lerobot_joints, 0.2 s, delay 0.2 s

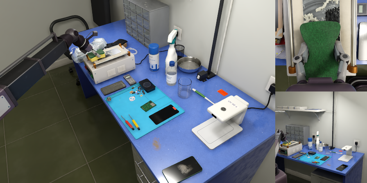R joints -42 172 174 -25 -64 47, 775 555 158, 58 1 -82, 2 -100 0, 42. Torso joints 567. Camera 486 -545 791, 33 68 -66, 86 -50 -8
{"j1.pos": -42.1, "j2.pos": 171.8, "j3.pos": 173.6, "j4.pos": -24.8, "j5.pos": -64.1, "j6.pos": 46.7, "grip.pos": 60, "t1.pos": 566.7}

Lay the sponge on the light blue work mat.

{"j1.pos": -41.8, "j2.pos": 170.0, "j3.pos": 171.8, "j4.pos": -24.7, "j5.pos": -64.4, "j6.pos": 46.3, "grip.pos": 56, "t1.pos": 567.0}
